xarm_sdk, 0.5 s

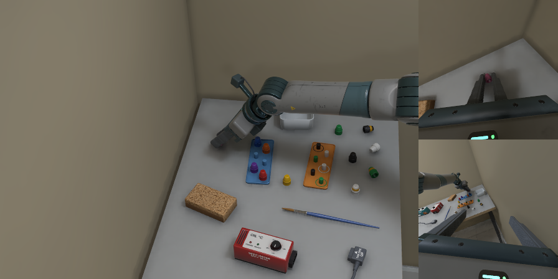R 487 -53 183, 64 65 -41, 52 -76 -40, 128. L 828 595 22, 52 35 -78, 55 -84 0, 21. Camera -271 1061 1113, 69 -27 -67, -43 -90 -7
right.set_servo_cartesian([487.3, -53.0, 182.9, -135.7, -55.1, -4.3])
right.set_gripper_position(850)
left.set_servo_cartesian([827.6, 594.6, 21.5, -179.8, -38.9, 33.2])
left.set_gripper_position(138)

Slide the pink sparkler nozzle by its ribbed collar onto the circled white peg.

right.set_servo_cartesian([487.5, -53.0, 182.8, -135.6, -55.1, -4.5])
left.set_servo_cartesian([825.8, 594.0, 42.9, -180.0, -39.1, 32.6])
left.set_gripper_position(99)
